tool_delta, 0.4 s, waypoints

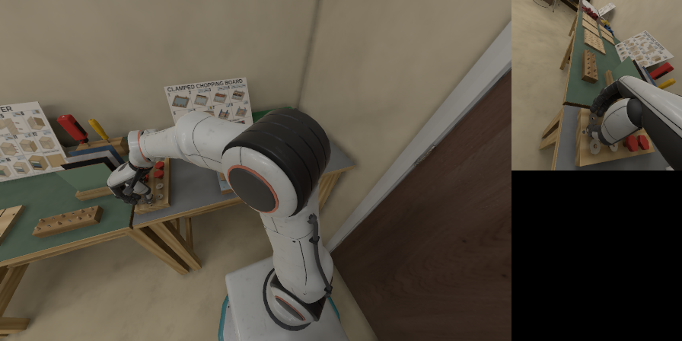R -431 545 361, -3 100 2, -99 -3 11, 29, tips 21 41 177, 34 92 178, 9 92 178, -14 57 94, -30 55 84. Base. Head -19 47. Camera 595, 0 73 68, 100 0 0

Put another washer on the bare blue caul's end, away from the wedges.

R500500501500500500486t500505500i500491500m500493500r500500500l500500500 B500500500
